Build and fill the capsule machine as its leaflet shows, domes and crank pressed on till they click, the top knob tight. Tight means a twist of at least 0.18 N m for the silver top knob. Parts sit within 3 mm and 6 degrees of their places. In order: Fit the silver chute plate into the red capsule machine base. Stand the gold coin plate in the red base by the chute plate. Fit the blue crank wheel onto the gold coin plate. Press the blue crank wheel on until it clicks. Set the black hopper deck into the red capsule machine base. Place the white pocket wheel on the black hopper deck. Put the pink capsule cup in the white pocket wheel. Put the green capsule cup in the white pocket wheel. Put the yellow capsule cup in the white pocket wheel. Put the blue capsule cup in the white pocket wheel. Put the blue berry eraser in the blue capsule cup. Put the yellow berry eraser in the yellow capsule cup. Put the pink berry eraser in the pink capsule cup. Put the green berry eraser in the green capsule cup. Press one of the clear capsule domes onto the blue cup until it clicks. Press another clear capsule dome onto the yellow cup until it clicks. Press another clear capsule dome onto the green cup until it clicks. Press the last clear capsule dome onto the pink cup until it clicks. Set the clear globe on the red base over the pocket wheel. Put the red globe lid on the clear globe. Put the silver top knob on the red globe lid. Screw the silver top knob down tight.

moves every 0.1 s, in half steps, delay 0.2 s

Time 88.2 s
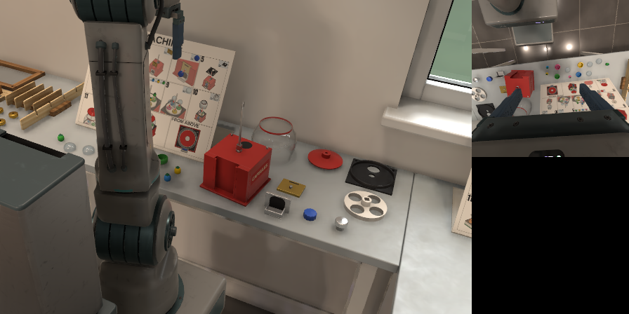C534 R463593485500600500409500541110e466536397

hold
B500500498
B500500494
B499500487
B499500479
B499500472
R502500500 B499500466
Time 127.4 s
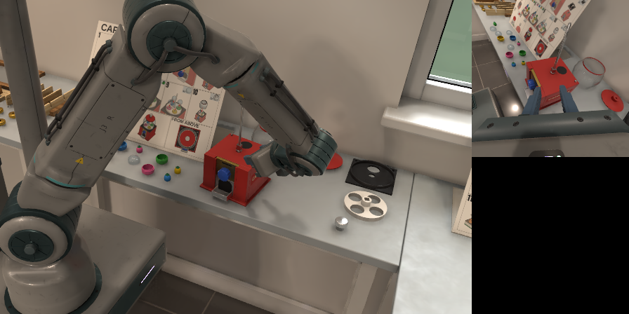C534 R520642469465556575578473557035e479550404

R489504509502452486540
R484506512504452486540
R480514516503464488531
R477520519503480492500
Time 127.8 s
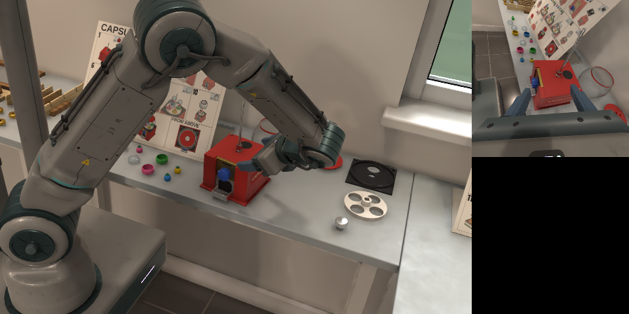C534 R518643470452559565560467573088e482553405

R484514516
R493506505500498500500
R500500500
hold
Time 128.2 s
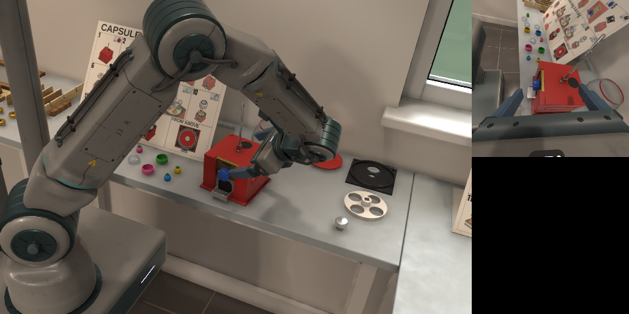C534 R515646474447560560548463580106e485555408

R500502502
R488516513503496504500
R477530525505494509500
R470538532505496509500
R468532532503498504500
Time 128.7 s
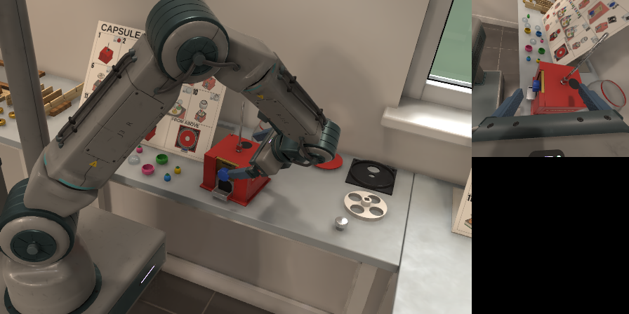C534 R513648475444558559547463580106e487556409

R473524525
R479518520
R489510511
R496504503
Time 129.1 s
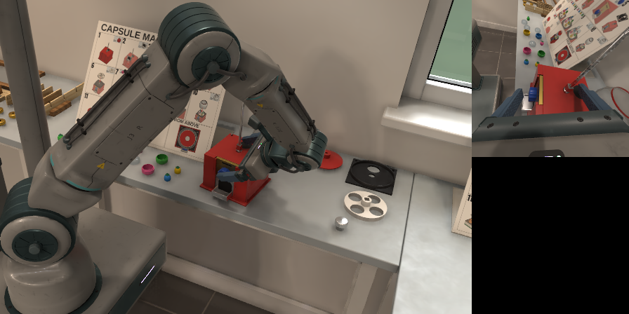C534 R508654481442555560547463580106e490560411

hold
hold
R500498500497502496460
R500498498493506489460
R498498500495504491460
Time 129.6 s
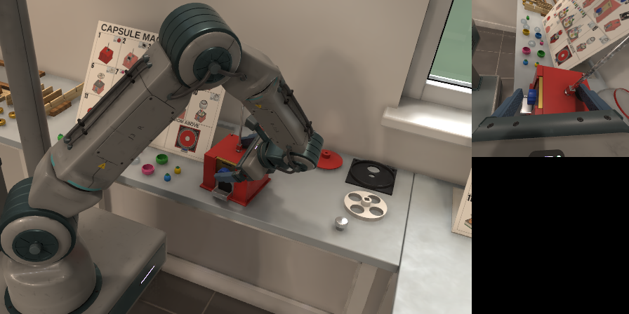C534 R507655482442555560547463580106e491560412

R500500500499502494460
R498500500502500496460
R498500500502500496460
hold
